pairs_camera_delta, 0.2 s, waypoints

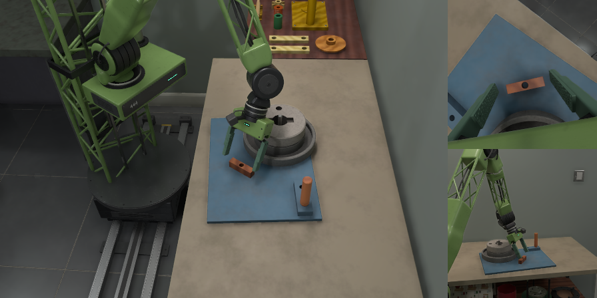R 49 29 1270, -25 89 38, -78 -42 47, 98. Base. Camera 995, -5 -70 -71

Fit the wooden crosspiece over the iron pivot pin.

position x=+0 y=+9 z=+10 rotation rx=+0.2 ry=-0.3 rz=+0.3 | base forward=+0 left=+0 turn_left=+0.0
